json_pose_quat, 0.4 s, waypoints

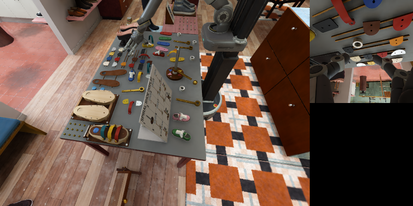R 774 -21 136, 43 -22 -88, 44 90 -1, 56, tips 0 -41 176, 30 125 157, 0 38 178, -30 122 159. Base. Camera 481 1066 858, 6 -54 -84, -100 -8 -1
{"arm": {"position": [0.774, -0.021, 0.136], "rotation": [0.242, 0.216, 0.944, -0.062], "gripper": 0.056, "thumb": [0.000, -0.041, 0.176], "index": [0.030, 0.125, 0.157], "middle": [0.000, 0.038, 0.178], "ring": [-0.030, 0.122, 0.159]}, "base": [0.000, 0.000, 0.000]}

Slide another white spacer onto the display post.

{"arm": {"position": [0.825, -0.065, 0.072], "rotation": [0.249, 0.148, 0.956, -0.038], "middle": [0.000, 0.039, 0.178], "ring": [-0.030, 0.125, 0.156]}}
